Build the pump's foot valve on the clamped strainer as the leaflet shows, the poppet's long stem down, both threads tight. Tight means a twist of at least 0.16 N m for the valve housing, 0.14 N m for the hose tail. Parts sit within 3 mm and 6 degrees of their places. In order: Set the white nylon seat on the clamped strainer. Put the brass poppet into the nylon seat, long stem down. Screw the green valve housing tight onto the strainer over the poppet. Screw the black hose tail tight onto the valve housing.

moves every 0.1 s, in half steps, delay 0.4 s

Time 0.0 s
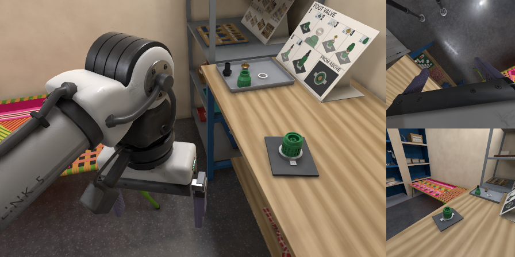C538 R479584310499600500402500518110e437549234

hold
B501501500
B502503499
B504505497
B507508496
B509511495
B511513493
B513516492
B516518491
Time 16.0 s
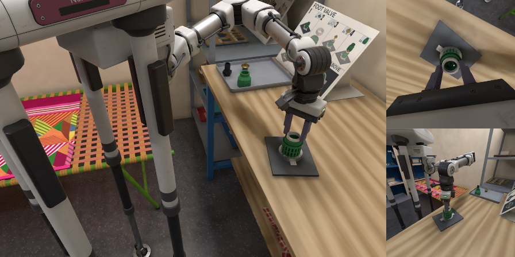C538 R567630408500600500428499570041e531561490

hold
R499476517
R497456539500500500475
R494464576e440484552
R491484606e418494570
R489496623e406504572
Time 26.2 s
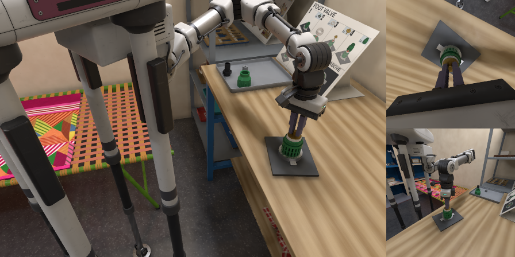C538 R567627408500600500428500570011e531557489

hold
hold
hold
hold
hold
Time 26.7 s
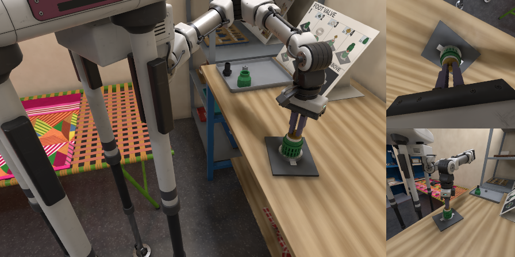C538 R567627408500600500428500570011e531557489

hold
R498474513
R495452531500498500533
R488458565e443480545
R482478599500496500500e419492567
R479494617500496500500e404504573
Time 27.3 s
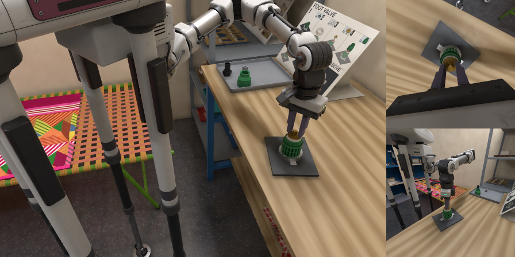C538 R567627408500600500428500570024e531557489

R478500620500496500500e399510569
R478504620500496500500e397516561
R479504622500496500500e397514550
R479506622503496501500
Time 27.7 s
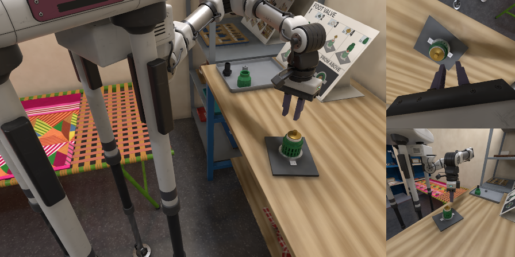C538 R564619421500600500427500568032e519554499

R479504622503496501500
R478504620500496500500
R479504622500496500500e412514517
R479504622502496499500e417506510
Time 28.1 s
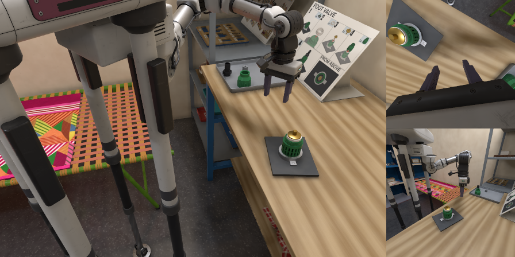C538 R559620448500600499425500566057e496557512

R478504620502494499500
R478504620
R480504619501496502500
R483506608503496501500e462506499
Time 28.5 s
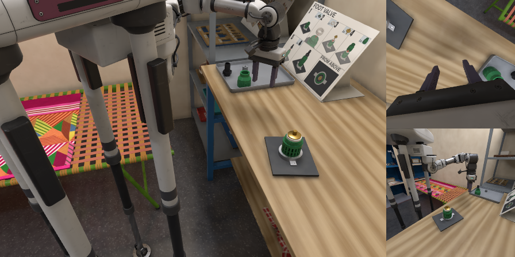C538 R554620474500600499423500564057e475561518

R484512595502496499500e471506498
R487522575e477514500
R490532557
R495536531
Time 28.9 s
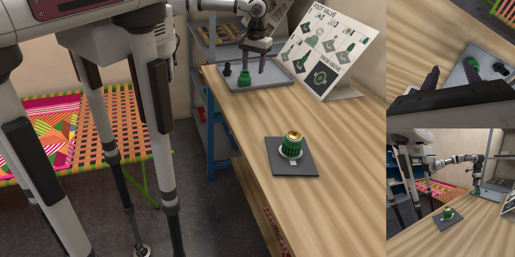C538 R549621500500600499421500561057e461564519

R499534510
R501522502
R500508500501498502500
hold
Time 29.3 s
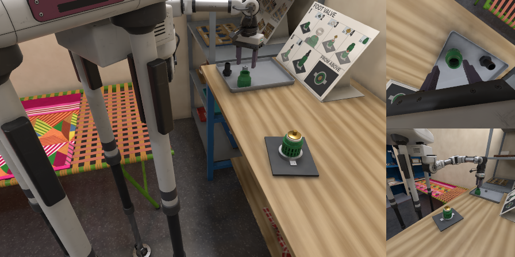C538 R546626517500600500420500560057e456567519

hold
R501510502
R505520504499500498500
R505524504
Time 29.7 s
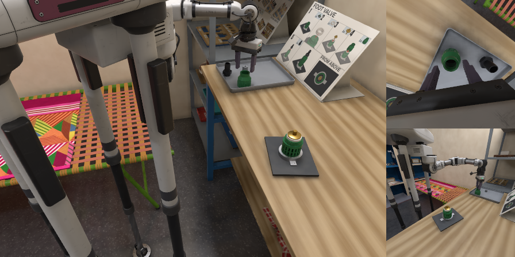C538 R546631519500600500420500560057e456570520

R501522502
R500516500
R500512500e500498500
hold
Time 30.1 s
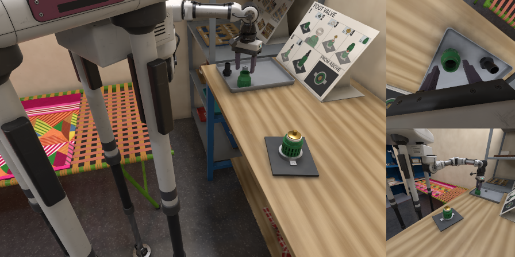C538 R546633519500600500420500559057e456571520

R500502500
hold
R500500500500500500460
R500500500500500500460
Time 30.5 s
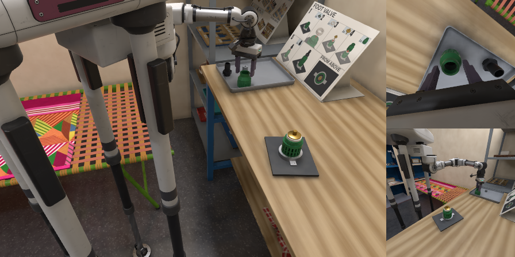C538 R546637519500600500420500559057e456573520

R500500500500500500460
hold
R500500500500500500460
R500500500500500500490
R500500500500500500490
R500500500500500500490
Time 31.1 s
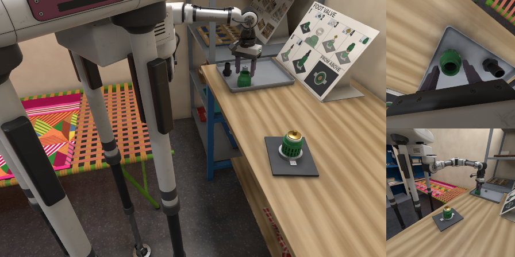C538 R546637519500600500420500559050e456572520

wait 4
R501470495
R503438482
R509428448
R513436413500496500500e523458496
R518454389e535460496
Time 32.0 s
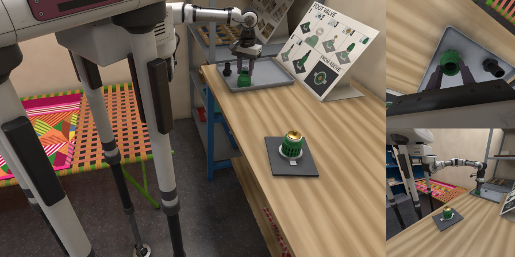C538 R546637519500600500420500559040e456572520

R521468378500496500500e545470497
R522474376498496501500e558474496
R522476376498496501500e566474493
R520476374498496501500e574472488
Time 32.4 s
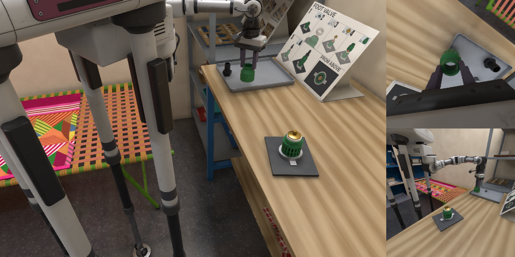C538 R548623509500600500419500558040e458565519

R522476376498496501500e580470483
R522476376498496501500e586468477
R520476377500496500500
R520476377500496500500e596482466
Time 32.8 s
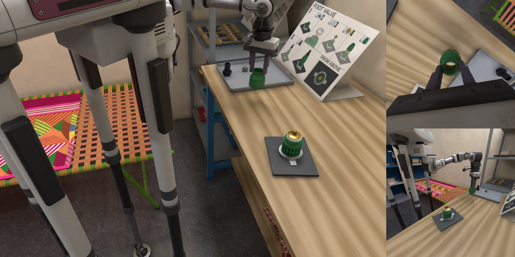C538 R553617482500600501417500556040e470559518

R523474377497496499500e605504461
R523476377497496499500e604498452
R522476380500496500500e600486441
R519480387500496500500e599506439
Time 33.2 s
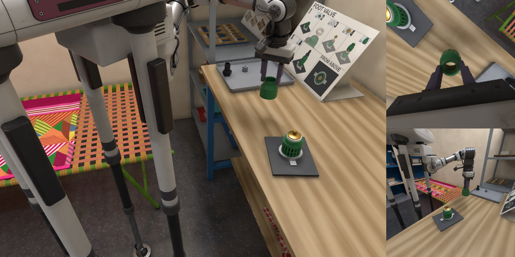C538 R558612455500600501415499553040e489552513

R517486399500496500500e585512440
R515502416
R512516435499498498500
R507528461497498499500
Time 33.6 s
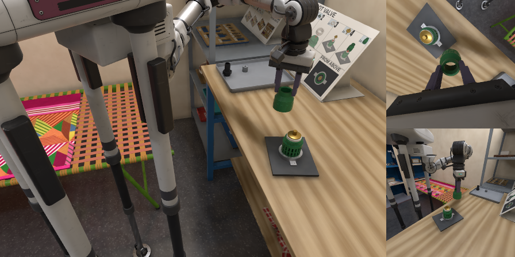C538 R563606428500600501414500551040e512550502

R502532487
R500522500
R500508500
hold
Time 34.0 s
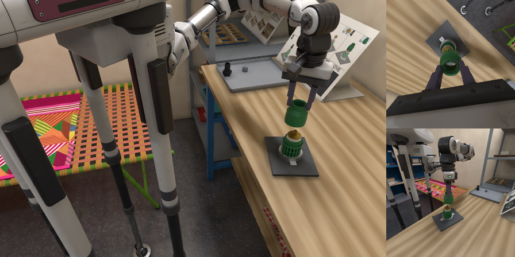C538 R567606409500600501413500549040e527551490

hold
hold
R501504502
R501508502
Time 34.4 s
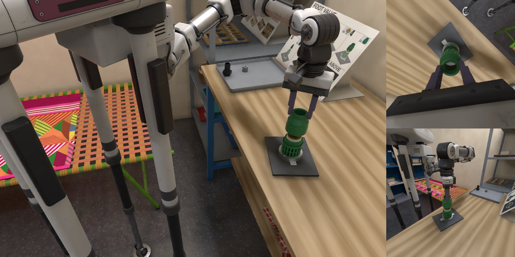C538 R567611408500600500412500548040e529554490

R501510502
R501512502
R500512500
R500510500
R500510500
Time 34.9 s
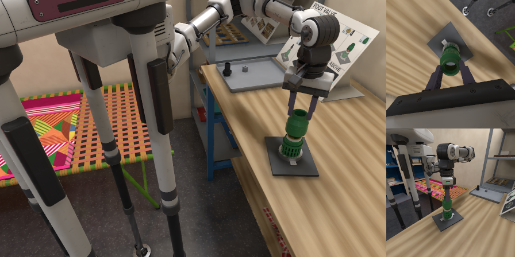C538 R567612408500600500412500548040e529554490

R500510500
R500510500
R500510500
R500512500
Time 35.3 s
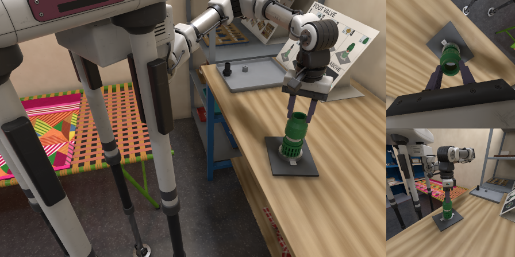C538 R567614408500600500412500548040e529555490

R500512500
R500510500
R500510500
R500510500e501496497
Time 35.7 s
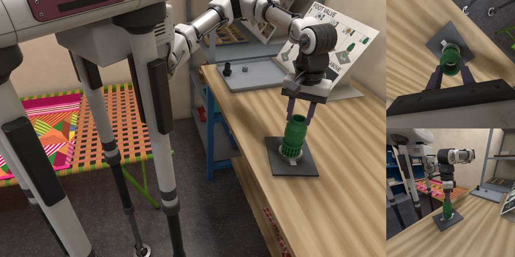C538 R567617408500600500412500548040e530556490

R500508500
hold
hold
R501506502502528499500
